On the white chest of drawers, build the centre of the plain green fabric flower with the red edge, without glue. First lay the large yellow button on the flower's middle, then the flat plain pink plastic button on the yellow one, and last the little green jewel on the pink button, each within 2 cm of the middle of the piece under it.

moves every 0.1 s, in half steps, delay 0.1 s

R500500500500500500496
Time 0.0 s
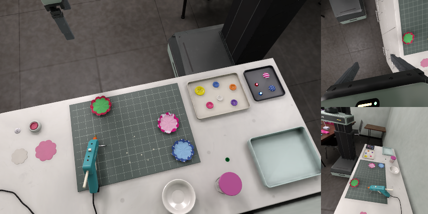C567 R432647384500600500521500402110e453580398

R514500491498504500500
R538500478497512497488
R564498464495522495500
R584498450494528492492
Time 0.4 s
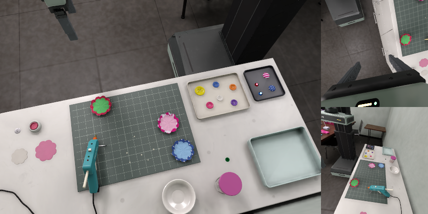C567 R438647381501600498515498401098e456580397

R595498447492532492500
R597498447492534492492
R597496449490534489500
R594496451490532489492
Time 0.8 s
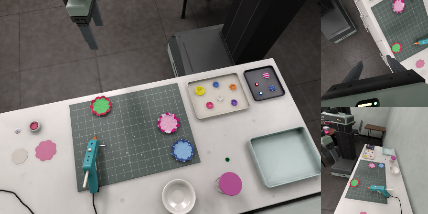C567 R458647369506600492490492401082e472580392

R591496454492532490500
R591494456492532490492
R590494458492534490500
R589494462492534490492
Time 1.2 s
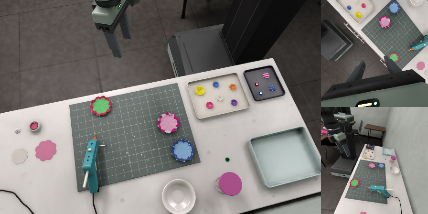C567 R479646359509598484465488407066e488580388

R587492463492532490500
R585492465493532488492
R584492469493532488500
R579494472492532490496
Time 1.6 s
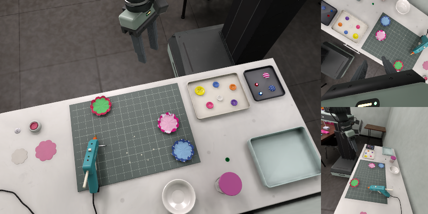C567 R498645351512596476442487420050e504580387

R578492476492532490500
R577492479493532488500
R575492479493534488500
R575492481495534488500
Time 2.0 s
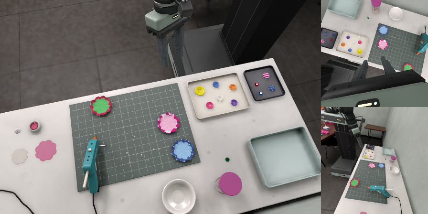C567 R515643346512594468423489437046e519580388

R571492486495532488500
R566492491495532488500
R565492493495532488500
R565492495495532488500
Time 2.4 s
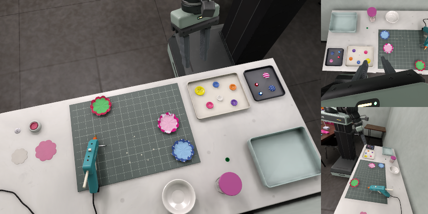C567 R530642343511592462409494459046e533580390

R554494497497528489500
R541494500498522491500
R527496500497514495500
R510498500499506498500
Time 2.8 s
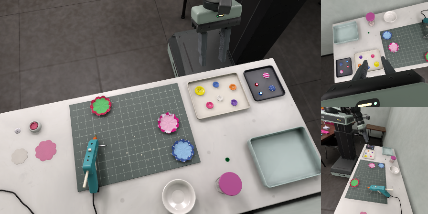C567 R541641343509590458402499478046e545580393

hold
hold
hold
R500502502
R500510502e500512502
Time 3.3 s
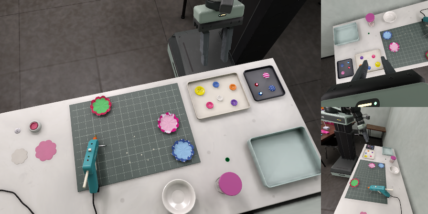C567 R541641343509590457402500479046e546580394

R500522500e500522500
R500534500e500534500
R500544500e500542498
R500552500e501544494
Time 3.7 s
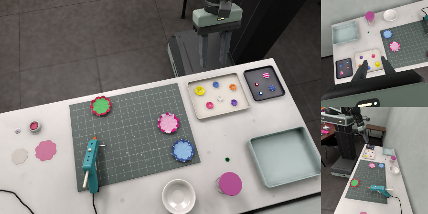C567 R541645343509590457402500479046e546585394

R500556500e500544490
R500556500e499544494
R500552500e500544498
R500552500e500542498
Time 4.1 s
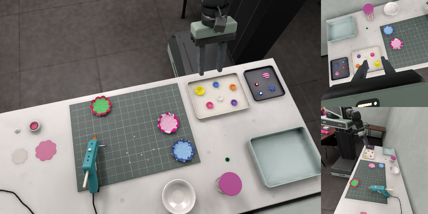C567 R541656343509591459402500479046e546595393

R500552500e500544498
R500550500e500544500
R500554500e500544498
R500552500e500544498
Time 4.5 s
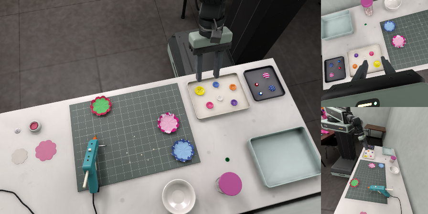C567 R541665343509591459402500479046e546605393

R500552500e500544498
R500552500e500544498
R500552500e500544500
R500552500e500544498
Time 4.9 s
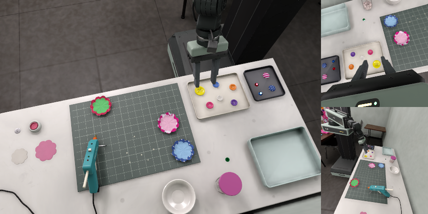C567 R541676343509591459402500479046e546615393

R500550500e500544500
R500548500e500542502
R500540500e499542506
R500528500e499530506
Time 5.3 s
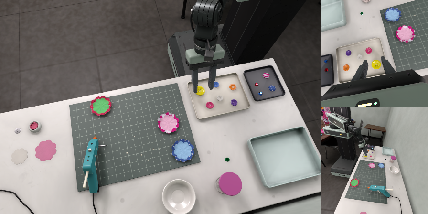C567 R542686343509591458402500479046e546625393

R500512500e500514502
hold
hold
hold
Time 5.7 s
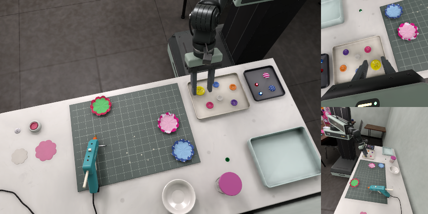C567 R542689343509590457402500479046e546629394

hold
R500502502
R499502504502500500500
R497506503506500501500
R500508500510500502500
R500512498512500503500
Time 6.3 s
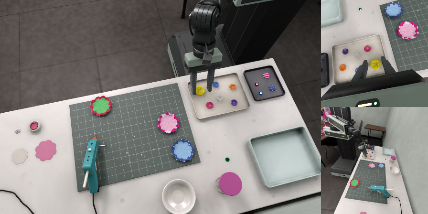C567 R541690344509591459402500479046e546629393

R500512500514500503500
R498510500512500503500
R500506500508500502500
R500504500504500501500
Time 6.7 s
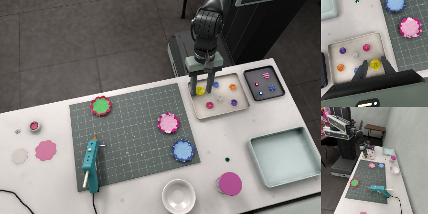C567 R541692343507594468402500479046e547629388

R500500500500500500500
hold
hold
hold
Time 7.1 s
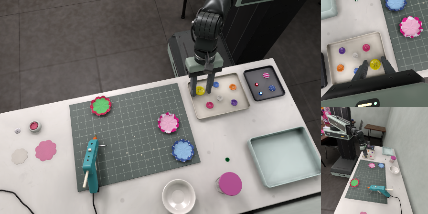C567 R541692343507595468402500479046e547629387

hold
hold
hold
R500498500500500500500
R500498500498500500485
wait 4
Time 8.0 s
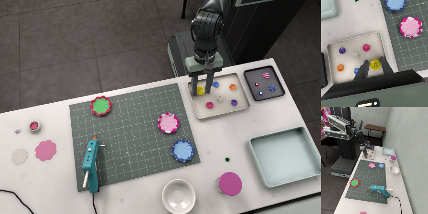C567 R541692343507594468402500479037e547629388

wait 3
R500496500
R500488500e500488500
R500482502e500482500
R500486502e500486500
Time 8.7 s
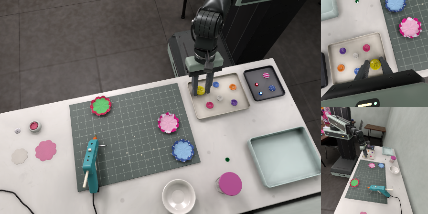C567 R541691343507594468402500479037e547628388

hold
hold
hold
R500498500498500500500
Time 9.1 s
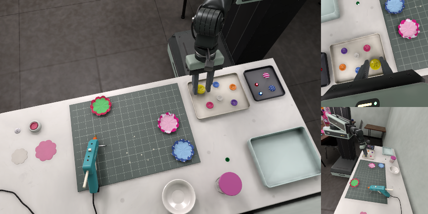C567 R541689343507594468402500479037e547626388

R498492500490500498500
R494484499482500496500
R476486498484502496500
R454492493492504498500
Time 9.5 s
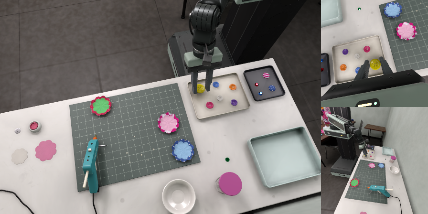C567 R540687343509591460402500479037e546626392

R427498487498506500500
R409498484500508500500
R399500484500508502500
R397500485500508502500
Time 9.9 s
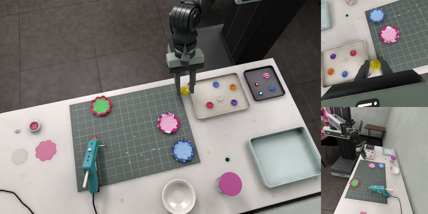C567 R523687341508590458401501484037e533626391

R399500484500508502500
R397498483500506502500
R397500483500506502500
R399500484500506500500
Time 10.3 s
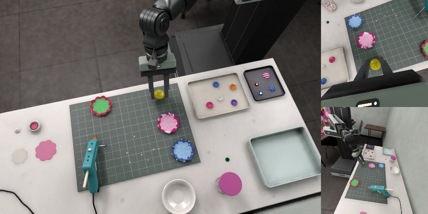C567 R501687337505590457401500488037e515626386

R401500484500506500500
R397498485500504502500
R397500483500504502500
R399500484
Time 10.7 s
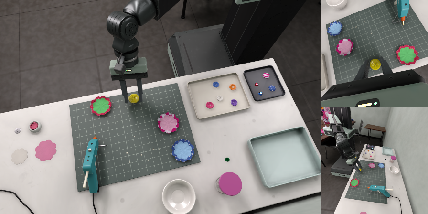C567 R478687333504590457400501492037e495626381

R401500484500504502500
R401500484501504502500
R421508487510502502500
R449514492514502501500
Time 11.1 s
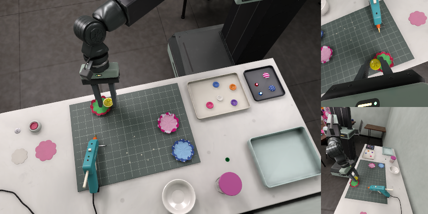C567 R457687330503591459400501494037e475626376

R474508496512502503500
hold
R502500500500500500500
hold
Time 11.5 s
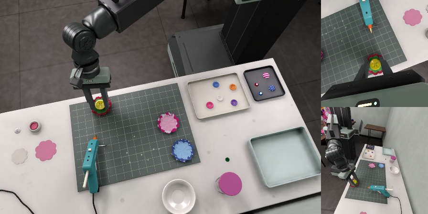C567 R452689329502594465400500495037e468626370

hold
R500504500506500499500
R500510498512500501500
R500508498512498501500
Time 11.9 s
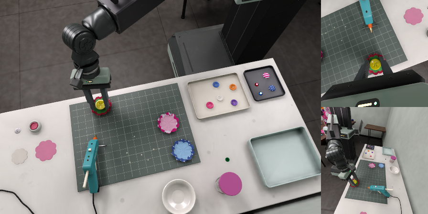C567 R452690329502595467400500495037e468626369

R500504498508498500510
R500502500504500501506
hold
hold
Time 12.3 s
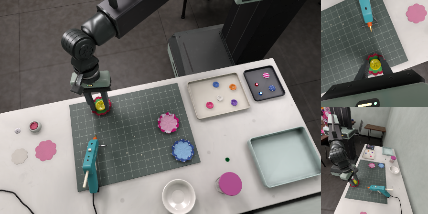C567 R452691329502596472400500494037e468626365

hold
hold
hold
hold
R502492500490500500500
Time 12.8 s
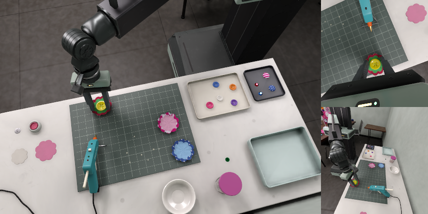C567 R452691329502596472400500494043e468626365

R506482501478500499493
R524480502478500499500
R545484501482500498500
R570490500
